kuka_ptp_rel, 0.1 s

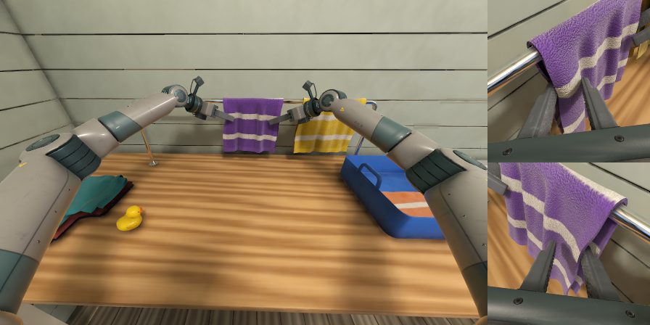R joints 90 35 -70 70 -85 47 -13, 894 -148 269, 64 61 -47, 69 -72 0, 39. L joints 95 28 -77 66 98 -44 -11, 903 73 282, 61 -64 -47, -72 -70 1, 39. Torso joints 564. Base. Head 0 32. Camera 147 0 511, 85 0 -53, 0 -100 0

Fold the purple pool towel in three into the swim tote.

L: PTP_REL {A1 -0.03, A2 -0.14, A3 0.04, A4 -0.19, A5 0.00, A6 -0.01, A7 -0.08}
